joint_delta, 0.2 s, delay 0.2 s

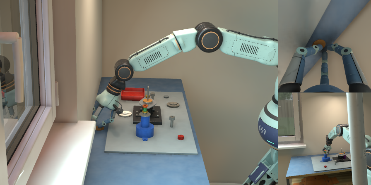R joints 14 60 50 2 36 1, 734 -189 23, 41 -11 -91, 88 -23 42, 15, tips 0 -15 146, 13 8 147, -14 8 146. Torso joints 241. Base. Camera 1174 1484 781, -33 -88 -34, -94 34 3

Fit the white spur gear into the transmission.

R493504496498499503506t500492504i500500500m500500500 B500500500
